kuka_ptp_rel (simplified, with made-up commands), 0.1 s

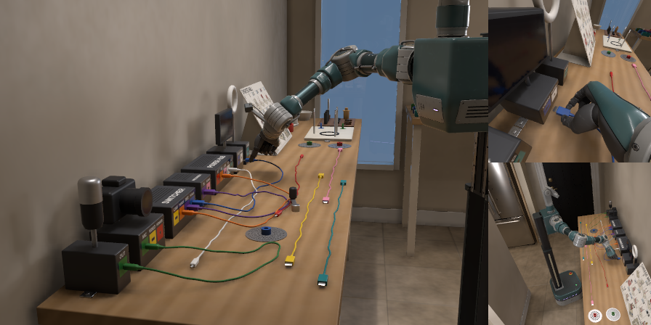R joints 93 78 -123 103 -143 80 -17, 471 -533 55, 45 -20 -87, -36 -93 2, 5, tips 16 33 124, 15 61 125, 7 45 63, -10 43 56, -22 42 51. Torso joints 740. Base. Camera 708 1234 454, -11 -97 -23, -99 12 -2

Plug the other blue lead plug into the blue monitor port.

PTP_REL {A1 0.02, A2 -0.42, A3 0.18, A4 -0.59, A5 0.31, A6 -0.10, A7 -0.26}
GRIP(0.0)
